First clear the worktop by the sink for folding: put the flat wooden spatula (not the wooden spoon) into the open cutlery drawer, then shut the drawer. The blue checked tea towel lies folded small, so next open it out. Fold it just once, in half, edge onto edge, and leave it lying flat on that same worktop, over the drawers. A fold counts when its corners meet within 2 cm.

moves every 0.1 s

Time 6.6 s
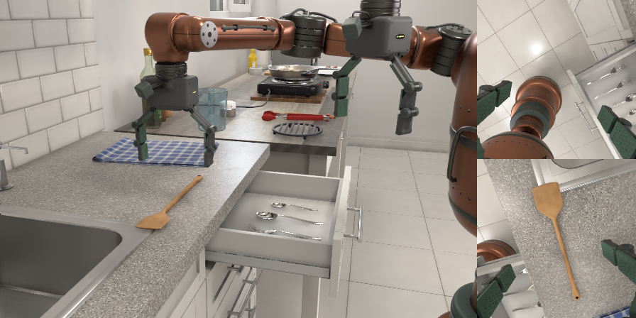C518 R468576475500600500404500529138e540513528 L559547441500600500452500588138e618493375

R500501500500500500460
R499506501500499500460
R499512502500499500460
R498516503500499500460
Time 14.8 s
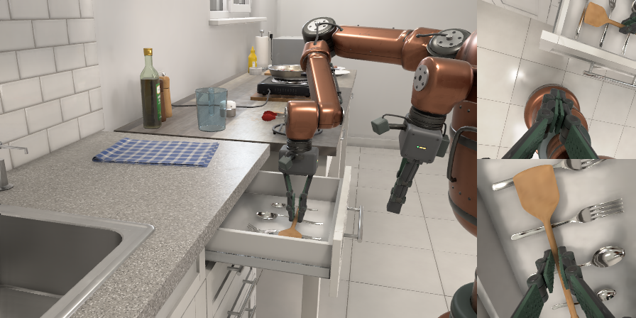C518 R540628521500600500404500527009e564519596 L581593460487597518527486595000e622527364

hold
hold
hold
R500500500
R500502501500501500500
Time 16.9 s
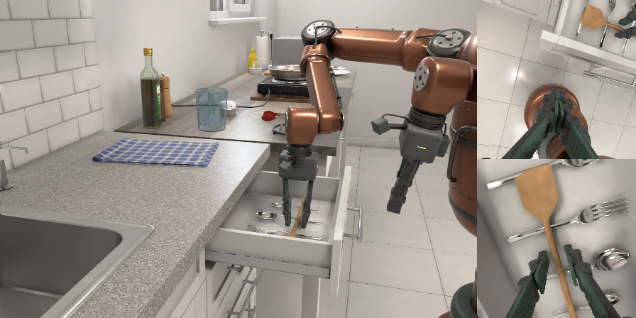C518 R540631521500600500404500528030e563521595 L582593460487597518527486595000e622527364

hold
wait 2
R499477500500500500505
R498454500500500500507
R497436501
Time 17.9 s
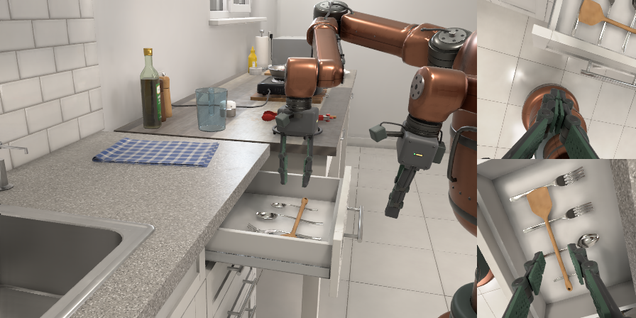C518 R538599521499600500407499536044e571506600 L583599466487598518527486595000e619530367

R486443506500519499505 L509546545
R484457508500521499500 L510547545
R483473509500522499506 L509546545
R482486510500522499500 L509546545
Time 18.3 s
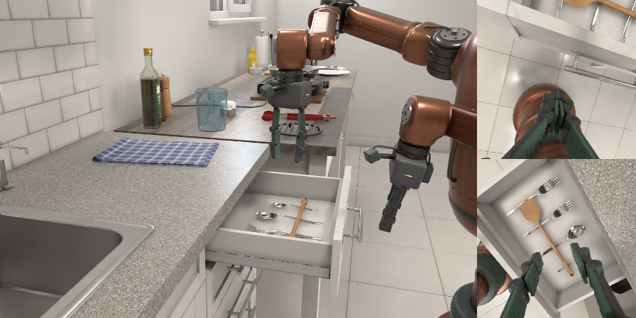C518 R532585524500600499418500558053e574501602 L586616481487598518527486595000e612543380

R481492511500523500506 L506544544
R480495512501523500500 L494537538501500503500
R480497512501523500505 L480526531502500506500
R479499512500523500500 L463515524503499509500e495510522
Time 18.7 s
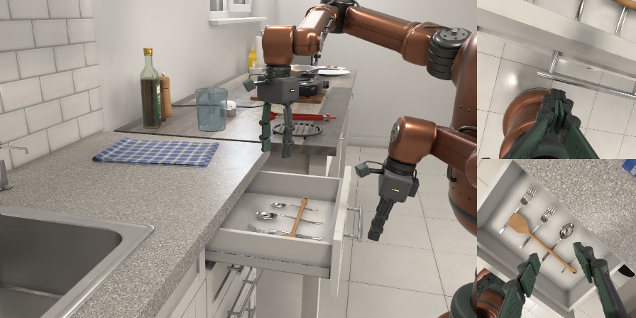C518 R526583528500600500435500576061e574501602 L584627493485597518528487595000e609554393

R478500513500523500505 L452507519504498511500
R478500514500523500500 L445502516504498512500
R477500514500522500506 L440500517504498513500
R477500514500522500500 L441501516504498513500
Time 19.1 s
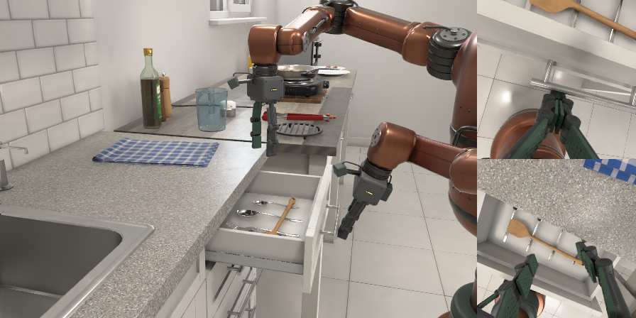C518 R517583533501600500461501592071e574501601 L564630501471593522527486595000e608556400

R478499513500522501506 L443501516504498513500
R479499513500523501500 L444501515503498512500e497506521
R478499513500523500505 L444501515503498512500e496505523
R478500514500523500500e496499496 L443501515503498512500e497505524
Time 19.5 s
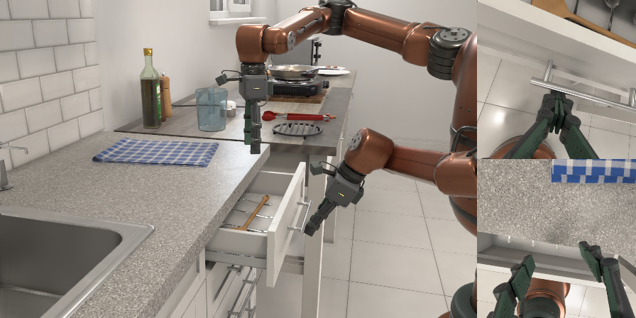C518 R510583538500600499488501599080e573502601 L545630507457587525527486595000e607558407

R478500514500523500505 L443501515504498513500e498508525
R478499513500523501500 L444500515504499513500e499509528
R478499513501523500506 L444500515504499512500
R478499513501522500500 L444500516503499512500
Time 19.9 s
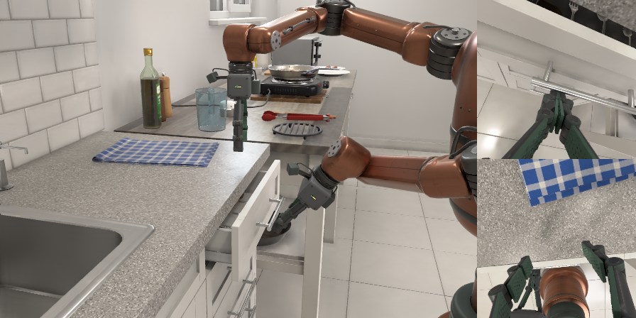C518 R502583543500600500516500599089e571502599 L525631512445579528528486595000e606561417

R478500513500522500506 L447500515503498512500
R478500514500522501500 L464500510
R478499514500523501505 L483500505
R479499513500523500500
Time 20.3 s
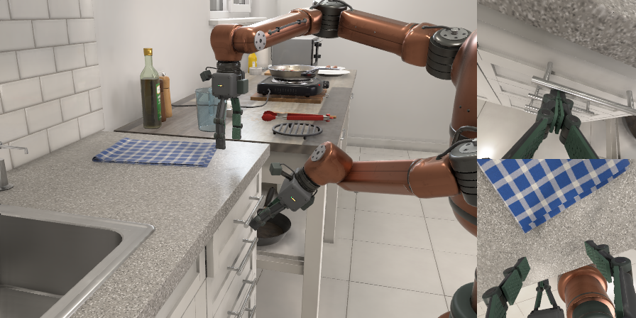C518 R494583548500600500542500591098e568504597 L513631516438573528528487595000e607563427

R479499512500523500506 L501500500501500501500
R478499513500523500500
R478499513500523501506
R478499513501523501500
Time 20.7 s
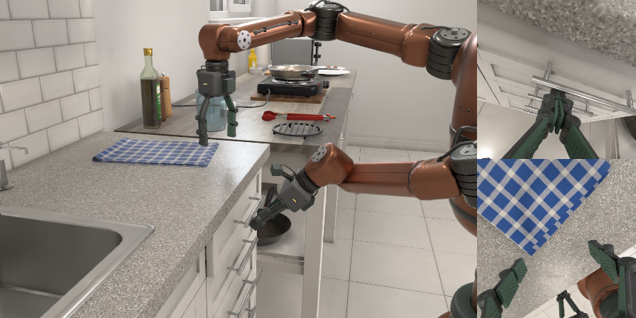C518 R486583552500600499565500576107e565506595 L513631516437572529528486595000e607564427

R479499513501522500505
R479499513500522500500
R478499514500522500506
R478499513500523501500
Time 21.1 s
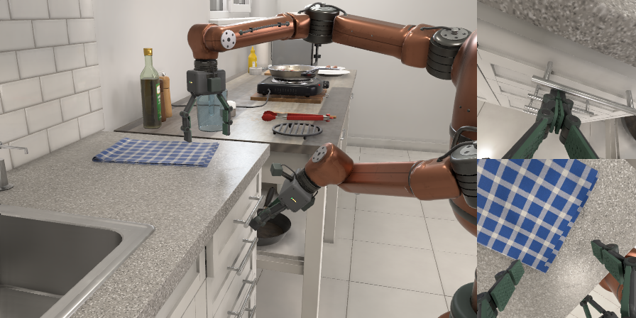C518 R479583557501600499583500555117e562508591 L513631516437572529528486595000e607564427

R478499513500523501506
R478499513501523501500e489503486
R479499513501522500505e489502484
R479499513501522500500
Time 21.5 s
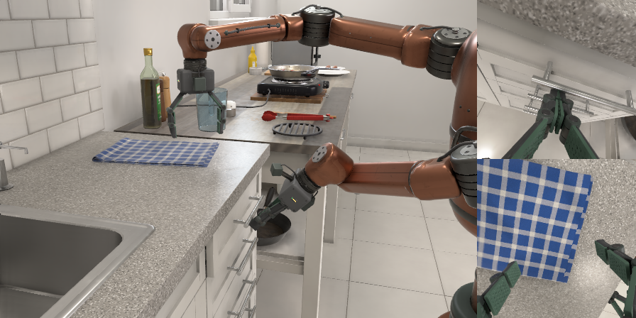C518 R471583562500600500595500530125e558509586 L513631516437572529528486595000e607564427

R478498513500523501506
R478499513500523501500
R478498513500523501500
R478499513500522500500
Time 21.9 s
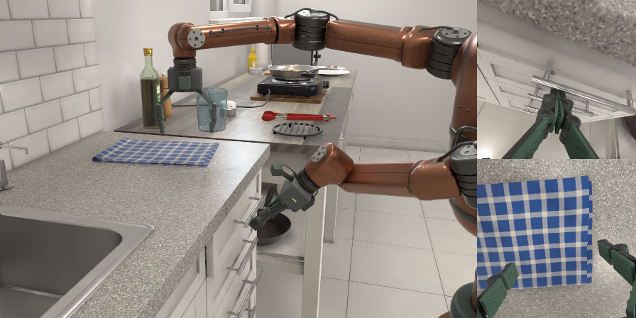C518 R463582567500600499600500503130e553512579 L513631516437572529528486595000e607564427

R479499512501521500500
R486500508501515500500
R493499504
hold
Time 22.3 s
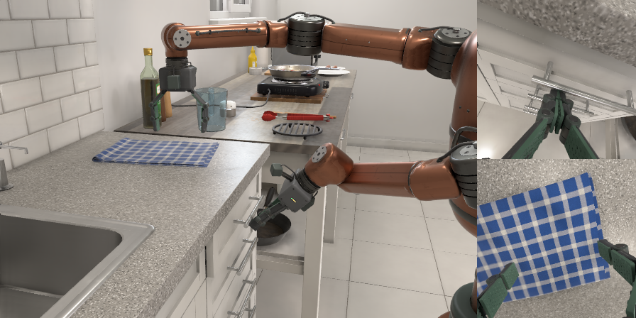C518 R459582570501600500599499486130e548515571 L513631516437572529528486595000e607564427

hold
hold
hold
hold
R501499500 L499499500
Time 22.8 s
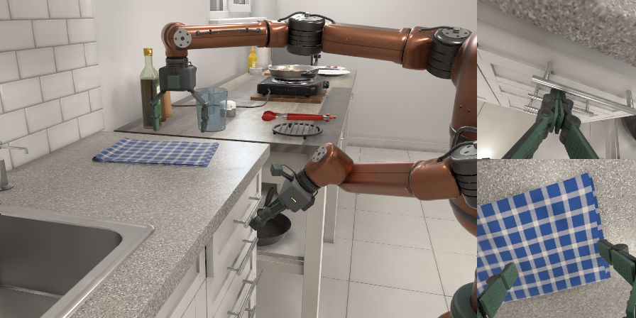C518 R459582570500600500599500486130e548514571 L513631516437572529528486595000e607564427

L497499500
L494499501
L493499502
L493499502500500501500
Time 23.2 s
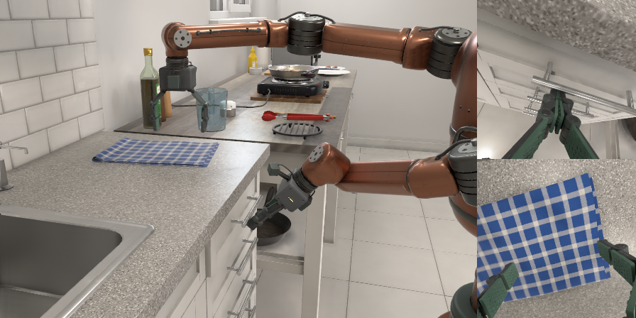C518 R459582570500600500599500486130e548514571 L511631516437572529528486595000e607564429

L494499502
L494500501
L494500501
L494500502500499501500
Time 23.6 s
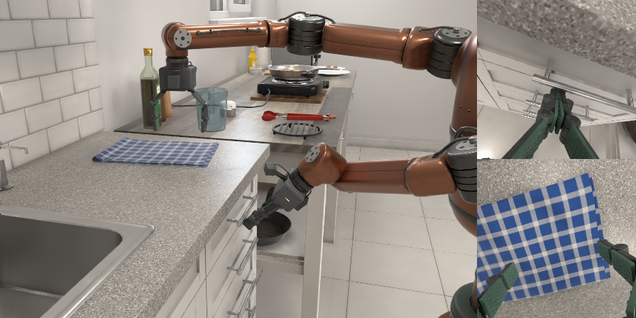C518 R459582570500600500599500486130e548514571 L509631517437572529528486595000e607563431

L494499502
L494499502
L493498501501500501500
L500499499500500500500
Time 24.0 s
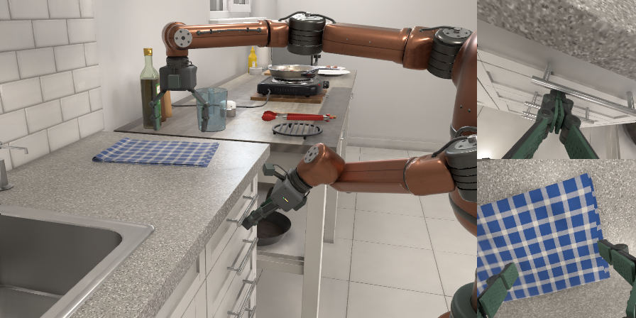C518 R459582570500600500599500486130e548514571 L508632517436572529527486595000e607564433

L501498499500500501500
hold
hold
hold
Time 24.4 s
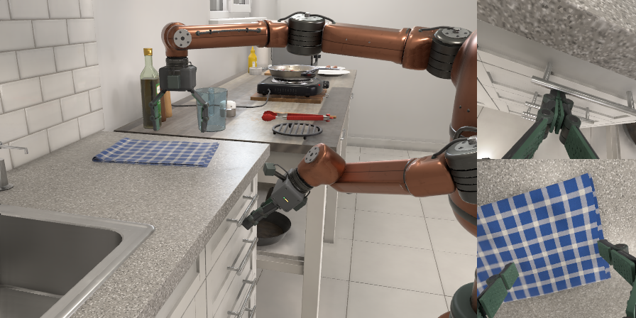C518 R459582570500600500599500486130e548514571 L509632517436571528528487595000e607564432

L500499500
R498505500 L500499500
R493522499 L500499500501500500500
R488537499
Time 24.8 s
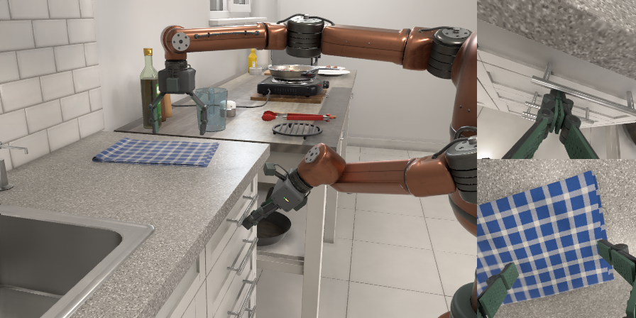C518 R457586570500600500599500486130e547516569 L509632517436571529527486595000e607564432

R490540499
R494531499
R498516500 L500498499
hold
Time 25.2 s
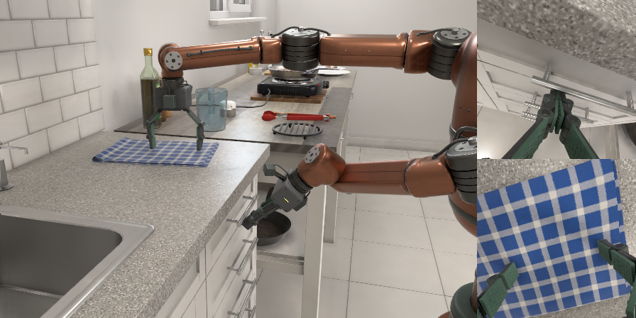C518 R455596569501600500599499486130e544523561 L509632517436571529527486595000e608564432

hold
hold
hold
R501499500
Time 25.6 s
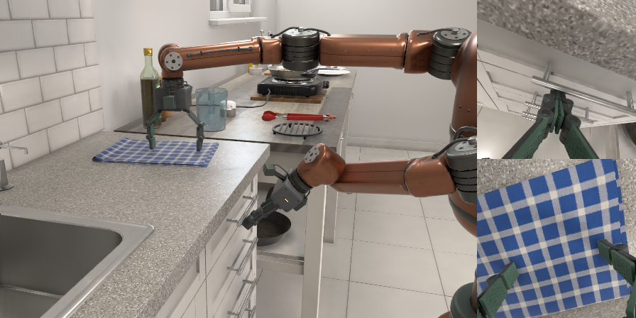C518 R455597570500600500599500486130e544524561 L509632517436571529528486595000e607564432

hold
R501501500
R500503500
R500504499
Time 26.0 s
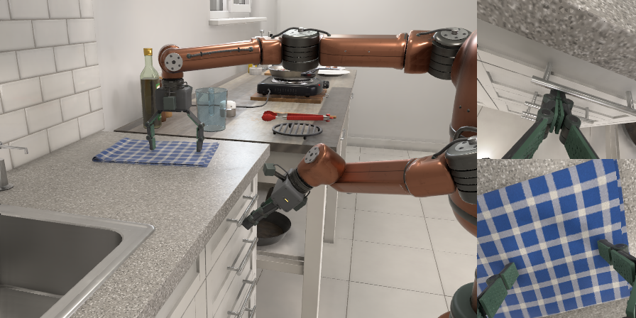C518 R455597570500600500599500486130e544524562 L509632517436571529528486595000e607564432

R500505499
R501505499
R501506500
R501506499
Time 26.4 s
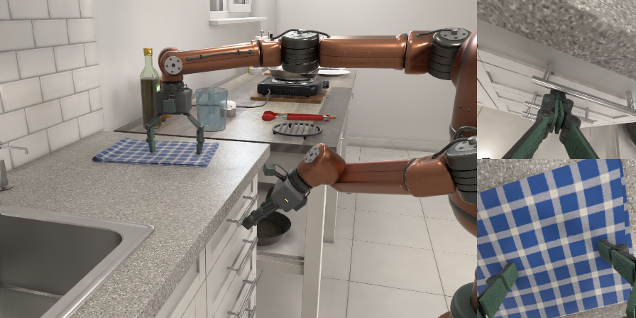C518 R455599570500600500599500486130e544525561 L509632517436571529528486595000e607564432

R501506499
R501499500 L500499500500500500500
L500500500
hold
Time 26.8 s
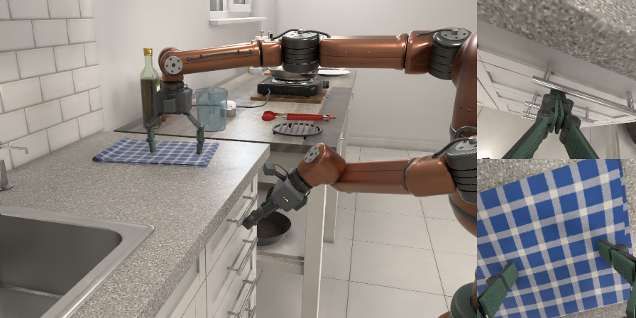C518 R455599570500600500599500486130e544525561 L509631517436572529528486595000e607564432

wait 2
R500500499
R502500500500496501500 L509496498
R505500502500489501500 L528488492
R509500504500483501500 L544478485
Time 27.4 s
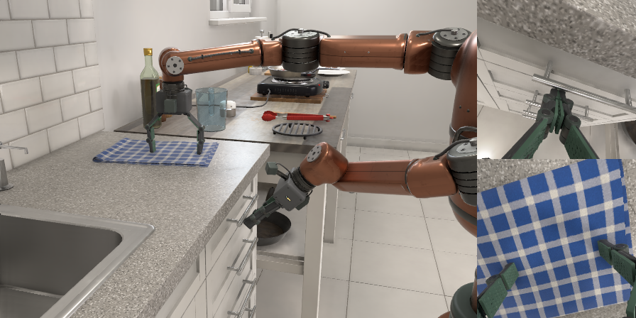C518 R455599570500600500600500491130e545524564 L512630516436572529528486595000e607564428

R511500505500479501500 L547470479499500501500e501496446
R512501505500478501500 L539464472497500501500e500487450
R512501507500477500500 L527459466495500502500e498477454
R511501507500477500500 L517454461494500502510e497471457
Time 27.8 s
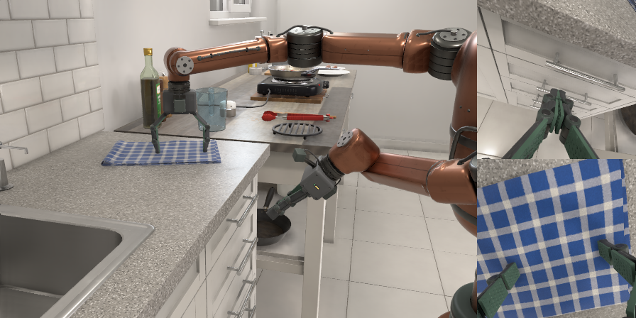C518 R459599571500600500599500516130e549522573 L525618507435571527528489595000e608561410

R511501506500477500500 L511452457493500502500e497466459
R511500505500478500500 L507452455493500502530e498465461
R512500505500478500500 L501452456494500502500e500463463
R512501506500478500500 L494453456495500501540
